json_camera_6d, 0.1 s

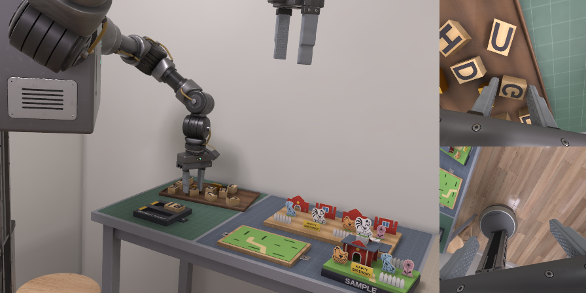R 117 -150 808, -7 97 23, 19 24 -95, 110. L -90 138 1658, -7 97 23, -81 8 -59, 44. Base. Camera 548, 7 -97 -23
{"right": {"position": [0.117, -0.150, 0.808], "rotation": [0.979, 0.027, 0.204, 0.192, 0.237, -0.953], "gripper": 0.110}, "left": {"position": [-0.090, 0.138, 1.658], "rotation": [0.588, 0.226, -0.777, -0.806, 0.080, -0.587], "gripper": 0.044}, "base": [0.000, 0.000, 0.000]}

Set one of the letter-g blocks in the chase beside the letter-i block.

{"right": {"position": [0.117, -0.150, 0.808], "rotation": [0.979, 0.027, 0.204, 0.192, 0.237, -0.952], "gripper": 0.110}, "left": {"position": [-0.090, 0.139, 1.658], "rotation": [0.588, 0.226, -0.777, -0.806, 0.081, -0.587], "gripper": 0.027}, "base": [0.000, 0.000, 0.000]}
